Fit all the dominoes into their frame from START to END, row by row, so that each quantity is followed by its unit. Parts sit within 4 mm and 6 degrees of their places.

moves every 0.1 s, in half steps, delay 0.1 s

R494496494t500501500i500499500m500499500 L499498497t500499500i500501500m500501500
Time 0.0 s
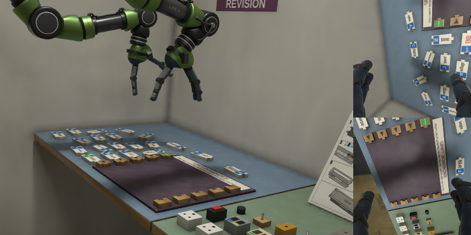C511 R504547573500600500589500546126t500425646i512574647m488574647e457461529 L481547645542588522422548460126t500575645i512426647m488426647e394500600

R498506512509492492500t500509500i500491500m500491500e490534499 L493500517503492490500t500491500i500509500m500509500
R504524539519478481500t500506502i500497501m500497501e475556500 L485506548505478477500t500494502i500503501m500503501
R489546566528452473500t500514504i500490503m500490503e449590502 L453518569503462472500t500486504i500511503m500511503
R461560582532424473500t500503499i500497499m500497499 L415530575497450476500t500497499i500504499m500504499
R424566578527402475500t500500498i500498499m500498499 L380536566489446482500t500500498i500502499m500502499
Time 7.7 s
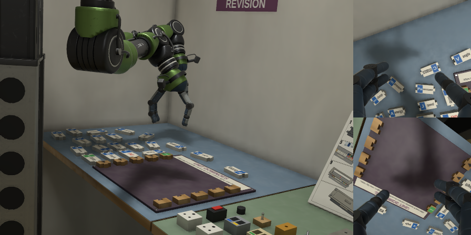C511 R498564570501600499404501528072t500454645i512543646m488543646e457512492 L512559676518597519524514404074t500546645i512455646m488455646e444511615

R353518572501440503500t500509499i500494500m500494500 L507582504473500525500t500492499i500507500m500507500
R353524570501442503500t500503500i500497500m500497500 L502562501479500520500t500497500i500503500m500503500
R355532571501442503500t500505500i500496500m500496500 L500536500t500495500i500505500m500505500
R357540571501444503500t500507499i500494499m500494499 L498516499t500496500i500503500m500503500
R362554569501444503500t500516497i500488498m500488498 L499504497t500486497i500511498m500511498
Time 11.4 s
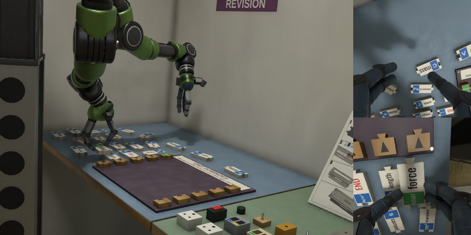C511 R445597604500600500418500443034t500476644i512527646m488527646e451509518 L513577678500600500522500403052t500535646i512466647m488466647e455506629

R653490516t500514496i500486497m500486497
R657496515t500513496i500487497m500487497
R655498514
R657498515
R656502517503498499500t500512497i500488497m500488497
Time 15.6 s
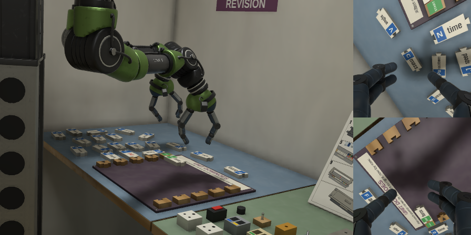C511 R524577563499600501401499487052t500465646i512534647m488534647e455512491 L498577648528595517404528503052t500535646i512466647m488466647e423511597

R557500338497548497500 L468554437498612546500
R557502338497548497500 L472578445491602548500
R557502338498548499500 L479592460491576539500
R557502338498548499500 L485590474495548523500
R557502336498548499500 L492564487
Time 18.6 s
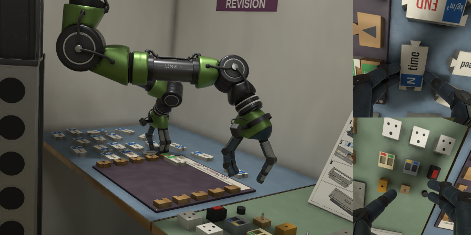C511 R549577493499600500417500556052t500465646i512534647m488534647e449512494 L490608633500600500437500578037t500527645i512473646m488473646e426512601

L499470496500498500500t500482494i500513496m500513496
L506440487500488500500t500480493i500515496m500515496
L525426462500456494500i500515496m500515496
L547434431498422487500t500484495i500514497m500514497
L563456409496398480500t500485495i500513497m500513497
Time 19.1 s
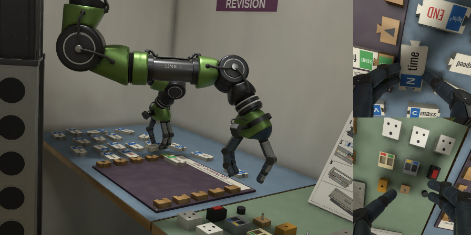C511 R549577493499600500417500556052t500465646i512534647m488534647e449512494 L492599629502600501427501568034t500525644i512474646m488473646e425512601

L569478398492388479500t500486496
L571492397488384484500t500487496i500512497m500512497
L572498395483382493500
L574500396484382505500t500488496i500511497m500511497
L570506401484386518500
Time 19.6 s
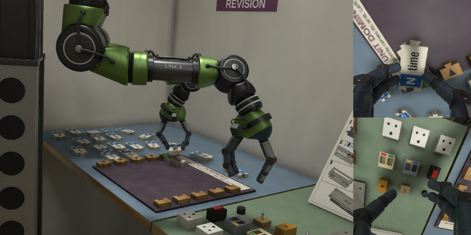C511 R549577493499600500417500556052t500465646i512534647m488534647e449512494 L508595608514599502401514493035t500525644i512474646m488473646e434512603

L557524422487410521500t500488497
L539538445491438520500
L520534471496466513500
Lt500487496
hold
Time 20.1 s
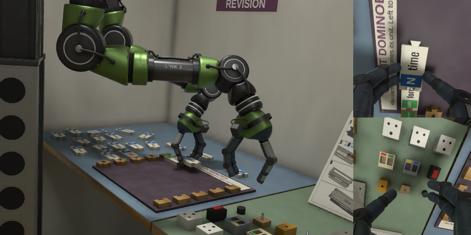C511 R549577493499600500417499556052t500465646i512534647m488534647e449512494 L517601595500600501418500443035t500526645i512474646m488474646e452510603

L498500499498498499500
hold
hold
L500502500
L500504500500498500500
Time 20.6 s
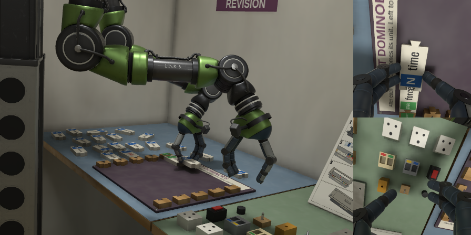C511 R548577493499600500417500556052t500465646i512534647m488534647e449512494 L517601594500600500418500442035t500526645i512474646m488474646e453510603

L498506499
L498508499
L498512499
L498516499t500490497i500508498m500508498
L498518499t500497499i500503499m500503499
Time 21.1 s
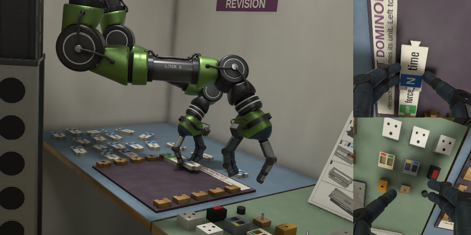C511 R549577493499600500417500556052t500465646i512534647m488534647e449512494 L517603594500600500419500442035t500526645i512474646m488474646e454510603

L498516499t500501500i500499500m500499500
Lt500502500i500498500m500498500
hold
hold
hold
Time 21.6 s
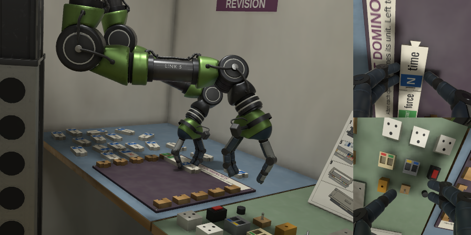C511 R549577493499600500417500556052t500465646i512534647m488534647e449512494 L518606594500600500419500442040t500528645i512472646m488471646e456510603

L497478501
L496456505500496500500t500504500i500496500m500496500
L486440531500478500500t500506500i500495500m500495500
L471438564500454500500
L451454600500424500500i500497500
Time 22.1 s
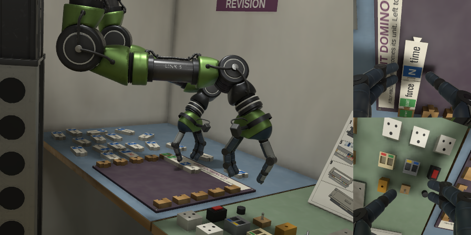C511 R549577492499600500417499556052t500465646i512534647m488534647e449512494 L517599597500600500423500436047t500532645i512468646m488468646e452510604

L435474624500402500500t500502501
L421492632502388501500
L411498631502380501500
L404500620502378501500
L399500610502376501500
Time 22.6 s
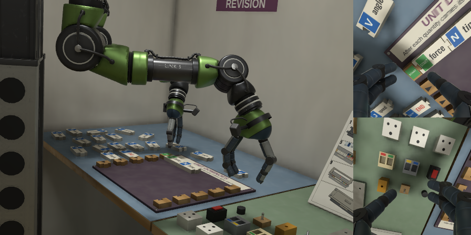C511 R548577493499600500417500556052t500465646i512534647m488534647e449512494 L502595623500600499487499401051t500535646i512466646m488467646e434512603

L393500598502378501500
L386500585502378501500
L381500569502376501500
L377500555504376501500
L375500535504376501500
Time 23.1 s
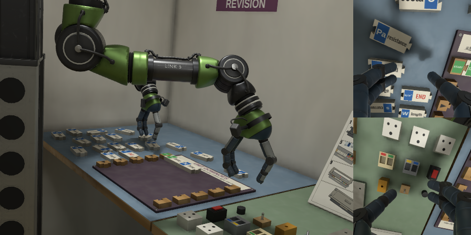C511 R549577493499600500417500556052t500465646i512534647m488534647e449512494 L479594642500600499569499428051t500535646i512466646m488467646e424511589

L375500516504378501500
L376500494501378503500
L382500474501378503500
L394502451501376503500
L408504434501380503500
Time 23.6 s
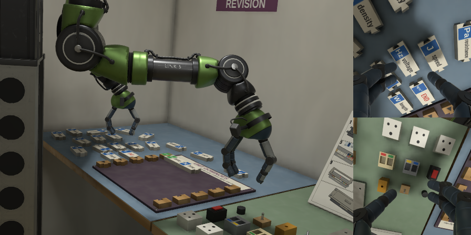C511 R548577493499600500417500556052t500465646i512534647m488534647e449512494 L454594643501600499600499510051t500535646i512466646m488467646e430504566

L430514431501398503500
L453524438501420503500
L473524460501450503500
L488516479
hold
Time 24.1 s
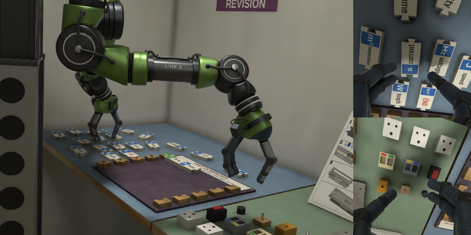C511 R549577492499600500417499556052t500465646i512534647m488534647e449512494 L442598631501600500575499566051t500535646i512466646m488467646e451495552

L497502497499498502500
hold
hold
hold
L497524503t500498499i500501500m500501500
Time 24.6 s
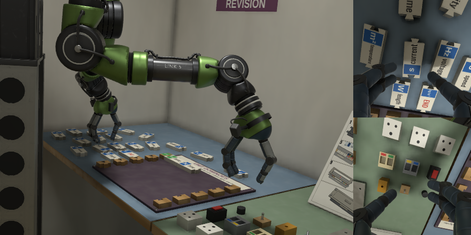C511 R548577492499600500417500556052t500465646i512534647m488534647e449512494 L442598630500600500574500567051t500535646i512466646m488467646e450494551

L495548503t500493499i500505500m500505500
L495558503t500498500i500501500m500501500
L497550503t500491498i500507499m500507499
L497532501t500498500i500503500m500503500
L497516501t500496501i500504501m500504501
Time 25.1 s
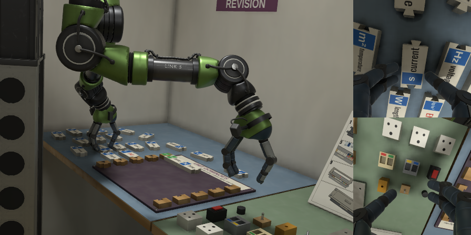C511 R549577493499600500417500556052t500465646i512534647m488534647e449512494 L441607631500600500574500567040t500528644i512471646m488471646e450497555

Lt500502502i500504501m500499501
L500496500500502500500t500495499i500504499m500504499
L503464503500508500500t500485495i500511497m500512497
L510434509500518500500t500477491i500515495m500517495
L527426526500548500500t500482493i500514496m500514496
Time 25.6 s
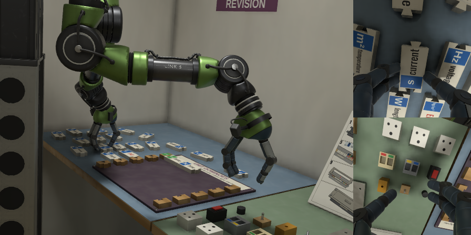C511 R549577492499600500417500556052t500465646i512534647m488534647e449512494 L442605631500600500576500565035t500526645i512474646m488473646e449498555

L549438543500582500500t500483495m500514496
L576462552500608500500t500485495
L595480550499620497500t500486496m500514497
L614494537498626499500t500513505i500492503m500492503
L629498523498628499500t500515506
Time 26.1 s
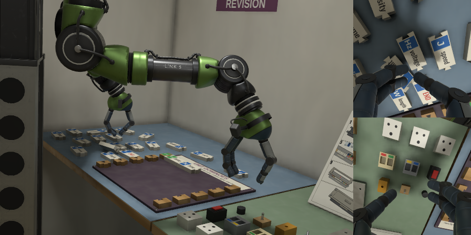C511 R548577492499600500417499556052t500465646i512534647m488534647e449512494 L455595639499600501600501505008t500511640i512486643m488486643e431501559

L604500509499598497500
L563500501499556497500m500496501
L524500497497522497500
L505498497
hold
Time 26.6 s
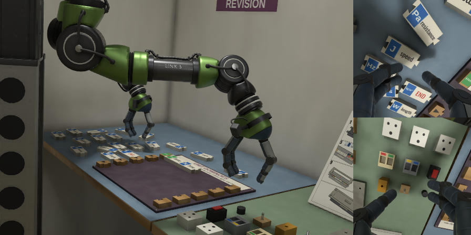C511 R549577493499600500417500556052t500465646i512534647m488534647e449512494 L472595641500600500589500454033t500525646i512476647m488476646e421508577

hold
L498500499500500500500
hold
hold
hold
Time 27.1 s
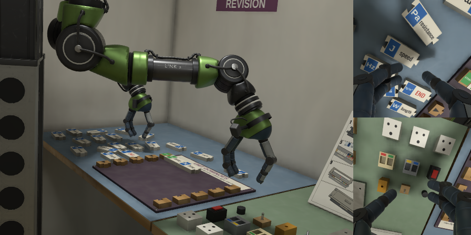C511 R549577493499600500417500556052t500465646i512534647m488534647e449512494 L472595641500600500589500454033t500525646i512476647m488476646e421508577

L479496501500474500500t500508500i500491500m500492500
L459494504500446500500t500510500i500490500m500490500
L433496506500414500500
L420496508500394500500t500504500
L409498508502380501500
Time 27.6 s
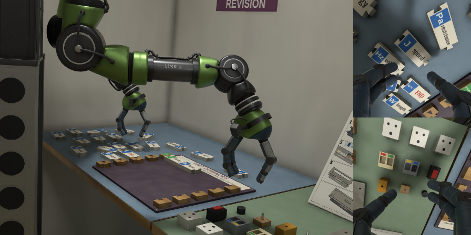C511 R549577493499600500417500556052t500465646i512534647m488534647e449512494 L464595642500600499599500485051t500534646i512467647m488467646e423506571

L406498510502374501500
L405500509502372501500
L407500508502374501500
L416500506501390503500
L430500507501410503500
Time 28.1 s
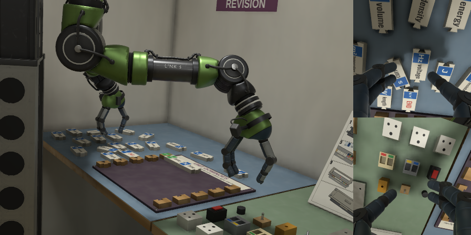C511 R549577492499600500417500556052t500465646i512534647m488534647e449512494 L445594644501600499572500569052t500535646i512466647m488466646e436500556

L454500506501442503500
hold
hold
hold
hold
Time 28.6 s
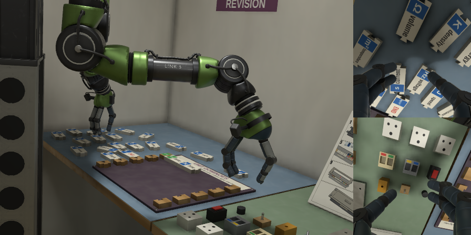C511 R549577492499600500417500556052t500465646i512534647m488534647e449512494 L438594645500600500546500589052t500535646i512466647m488466646e442498554

L498500499
B502496500
B507485500
B512471500
B515464500
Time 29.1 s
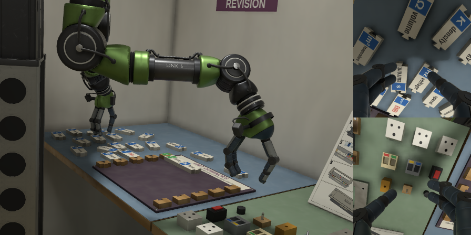C511 R550576490500600499417500556052t500465646i512534647m488534647e451512492 L440595642501600499546500589052t500535646i512466647m488466646e443498552

B514466500
B510476500
hold
hold
hold
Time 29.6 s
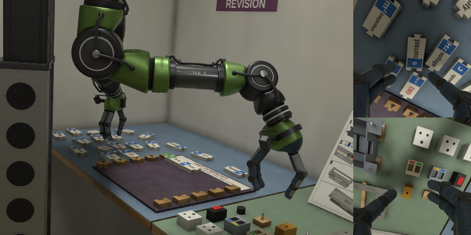C511 R561578476499600501417499556052t500465646i512534647m488534647e460512479 L450594628499600501546499589052t500535646i512466647m488466646e452498539

hold
hold
hold
hold
hold
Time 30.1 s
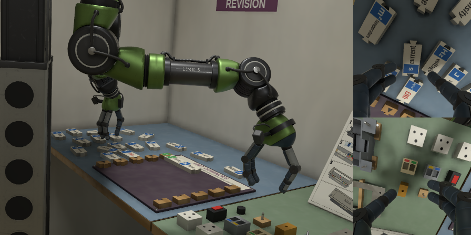C511 R559577478499600500417500556052t500465646i512534647m488534647e459512480 L448594630500600500546500589052t500535646i512466647m488466646e452498540

hold
hold
hold
hold
hold
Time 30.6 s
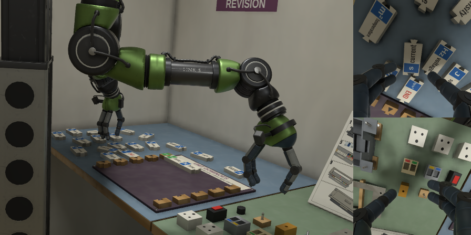C511 R559577478499600500417500556052t500465646i512534647m488534647e459512480 L448595630500600500546500589052t500535646i512466647m488466646e452498539

L480508508t500499500
L461520517t500493498i500505499m500505499
L458540520t500496500i500503500m500503500
L467556517t500494499i500505500m500505500
L482556509t500486497i500511498m500511498
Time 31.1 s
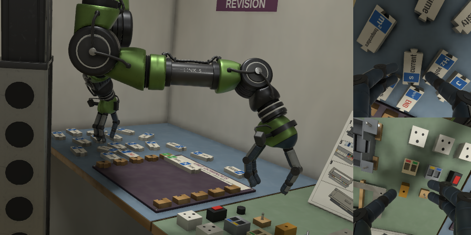C511 R559577478499600500417499556052t500465646i512534647m488534647e459512480 L443599632500600500546500589045t500530645i512469646m488469646e458500545

L491546503t500497500i500502500m500502500
L496532501t500504502i500498501m500498501
L498524499t500503502i500500501m500501501
L498514499t500498500m500502500
Lt500493498i500506499m500505499
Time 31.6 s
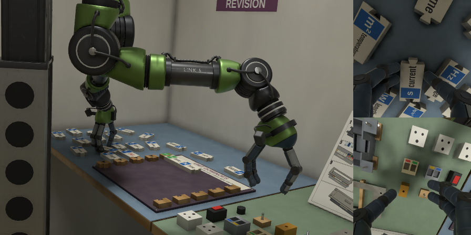C511 R559577478499600500417500556052t500465646i512534647m488534647e459512480 L442607633500600500546500589038t500527646i512472647m488473646e458503551

Lt500492498m500505499
L500498500t500492498i500506499
L505466504500506500500t500492498i500507499m500506499
L516434509500518500500t500491498m500507499
L549424524500554500500t500490497i500509498m500508498
L587438537500590500500t500489497m500509498
